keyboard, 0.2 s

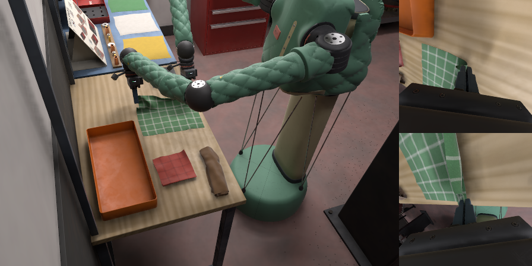R 8 1112 1359, 13 91 -40, -28 42 86, 2. L -248 1112 1278, 13 91 -40, -28 42 86, 2. Base. Camera 2011, 4 72 70, 100 -5 0

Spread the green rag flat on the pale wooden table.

R> a4 f9 w12 k1 x2 L> a4 f9 w11 k1 x2
